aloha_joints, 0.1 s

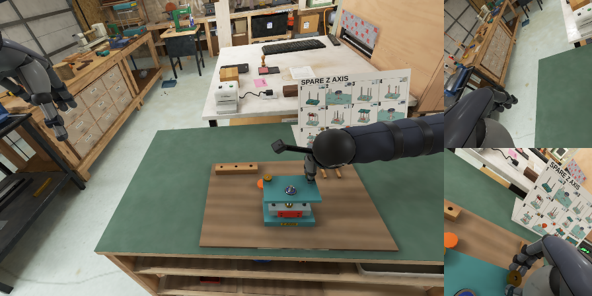R joints 44 50 -71 119 21 -100 107, 464 -254 170, 0 0 -100, 72 -70 0, 18, tips 16 30 125, 24 63 126, 6 63 125, -10 43 56, -22 42 51. L joints 85 45 -56 102 62 -97 46, 584 222 497, 0 0 -100, -100 0 0, 96, tips 15 12 123, 21 -106 124, 4 -106 125, -13 -107 122, -28 -104 102. Torso joints 906. Base. Camera 188 97 646, 72 -26 -64, -44 -89 -13
[1.478, 0.790, -0.978, 1.780, 1.090, -1.685, 0.809, 1.00, 0.015, 0.012, 0.123, 0.021, -0.106, 0.124, 0.004, -0.106, 0.125, -0.013, -0.107, 0.122, -0.028, -0.104, 0.102, 0.764, 0.875, -1.244, 2.083, 0.369, -1.737, 1.864, 0.19, 0.016, 0.030, 0.125, 0.024, 0.063, 0.126, 0.006, 0.063, 0.125, -0.010, 0.043, 0.056, -0.022, 0.042, 0.051, 0.906, 0.000, 0.000, 0.000]

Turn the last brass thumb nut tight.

[1.479, 0.790, -0.978, 1.782, 1.089, -1.687, 0.810, 1.00, 0.015, 0.012, 0.123, 0.021, -0.106, 0.124, 0.004, -0.106, 0.125, -0.013, -0.107, 0.122, -0.028, -0.104, 0.102, 0.766, 0.958, -1.268, 2.128, 0.355, -1.565, 1.707, 0.22, 0.016, 0.028, 0.125, 0.023, 0.065, 0.126, 0.006, 0.065, 0.125, -0.011, 0.044, 0.055, -0.021, 0.042, 0.051, 0.906, 0.000, 0.000, 0.000]
